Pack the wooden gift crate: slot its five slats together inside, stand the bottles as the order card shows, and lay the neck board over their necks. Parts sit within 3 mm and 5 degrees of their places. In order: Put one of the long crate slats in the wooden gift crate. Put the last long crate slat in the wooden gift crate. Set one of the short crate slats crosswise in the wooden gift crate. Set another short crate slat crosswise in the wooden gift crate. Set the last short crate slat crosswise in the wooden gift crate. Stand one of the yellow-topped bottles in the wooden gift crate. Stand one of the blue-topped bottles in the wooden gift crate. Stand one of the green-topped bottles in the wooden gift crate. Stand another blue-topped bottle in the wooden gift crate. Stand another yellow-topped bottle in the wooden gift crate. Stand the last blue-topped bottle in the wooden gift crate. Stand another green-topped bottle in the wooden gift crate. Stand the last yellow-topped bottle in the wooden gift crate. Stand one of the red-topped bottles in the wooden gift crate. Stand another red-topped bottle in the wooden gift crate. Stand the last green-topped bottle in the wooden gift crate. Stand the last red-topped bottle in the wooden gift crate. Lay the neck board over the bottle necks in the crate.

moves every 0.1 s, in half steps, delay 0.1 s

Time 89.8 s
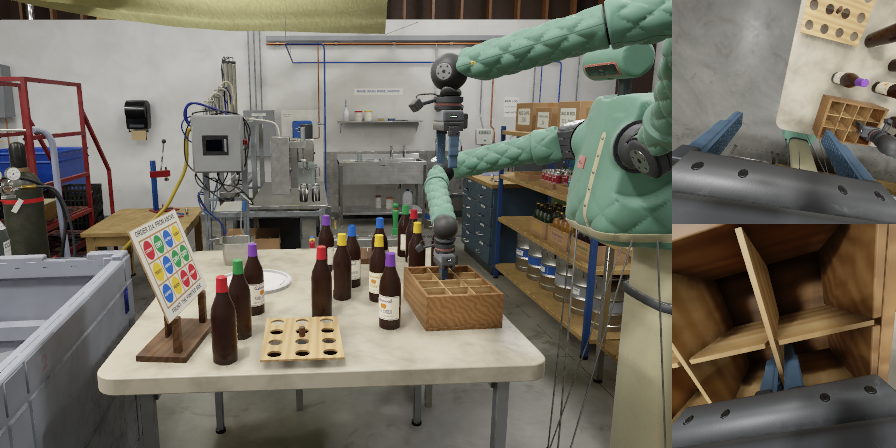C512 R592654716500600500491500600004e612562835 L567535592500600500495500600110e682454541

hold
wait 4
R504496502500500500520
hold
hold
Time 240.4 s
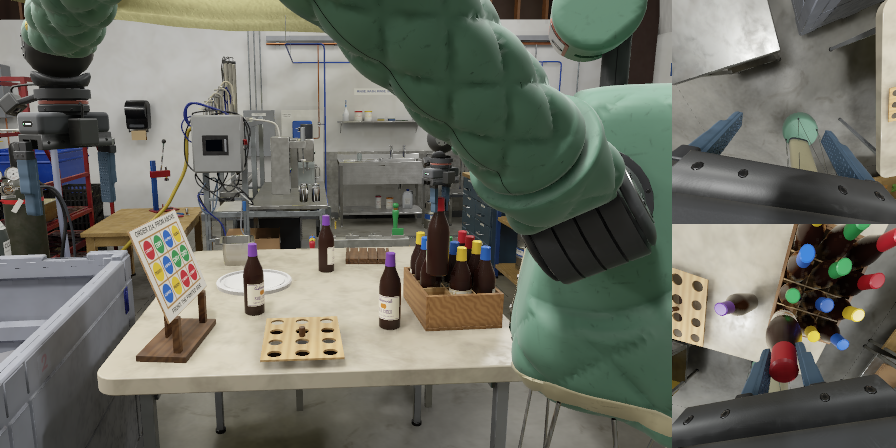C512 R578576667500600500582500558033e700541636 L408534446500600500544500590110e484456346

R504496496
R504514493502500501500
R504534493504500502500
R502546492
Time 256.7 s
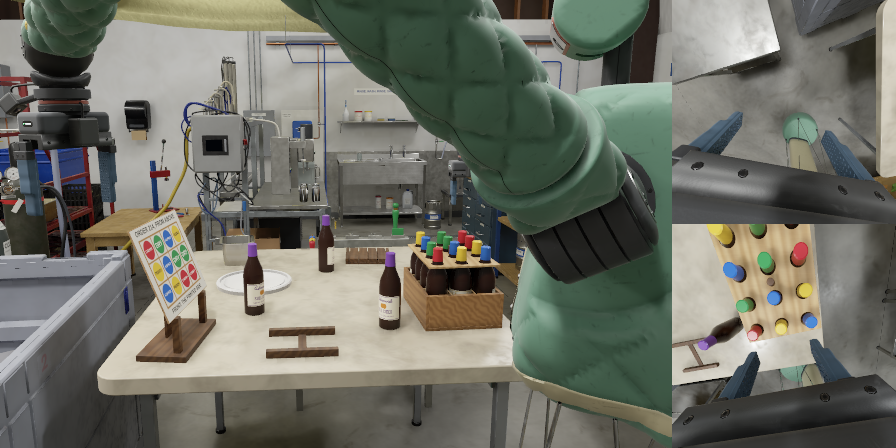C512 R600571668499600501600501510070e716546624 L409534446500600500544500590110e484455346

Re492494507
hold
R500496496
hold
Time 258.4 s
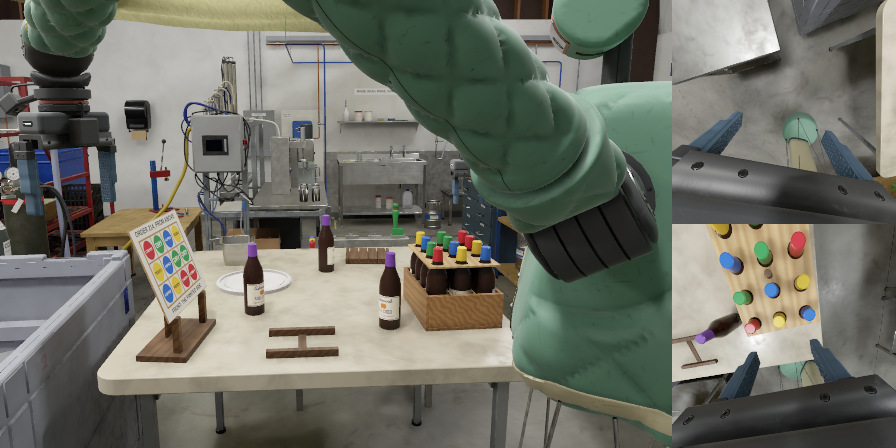C512 R600571667499600500600501510070e716546624 L409534446500600500544500590110e484456346

R502496496
done
